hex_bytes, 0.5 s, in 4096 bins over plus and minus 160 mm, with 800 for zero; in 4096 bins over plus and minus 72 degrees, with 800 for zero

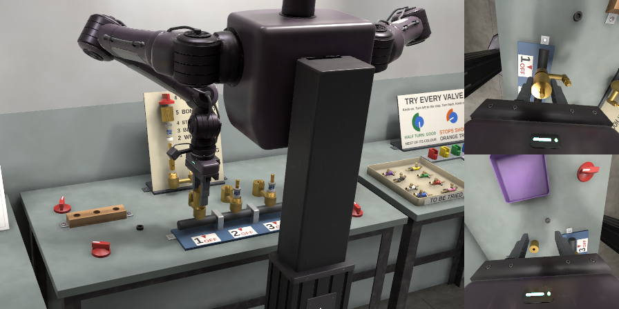R 254 740 1772, 0 100 0, 34 0 -94, 54. L -36 787 1519, 0 100 0, -46 0 89, 35. Base. Camera 896, 2 40 92, 100 -6 0

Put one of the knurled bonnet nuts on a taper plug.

8008008008008008008278017FD8047FD800E79B89800800800
